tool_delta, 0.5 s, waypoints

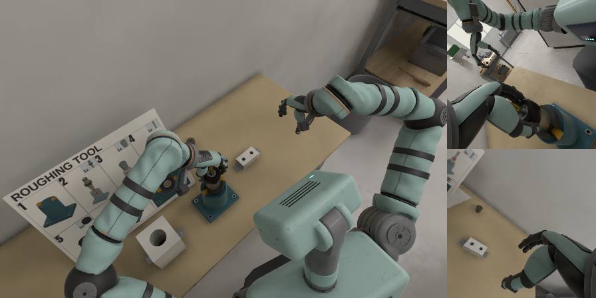R 174 569 467, 0 100 0, -45 0 89, 60, tips 13 3 105, 20 76 106, 6 76 105. L -48 628 334, 0 100 2, -87 1 -49, 43, tips 16 -10 105, 20 -65 105, 5 -66 105. Camera 816, -2 83 55, 100 3 0

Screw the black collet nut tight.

R500500500500500500501t500499500i500500500m500500500 L499501501500501525506t501504500i500497500m500497500
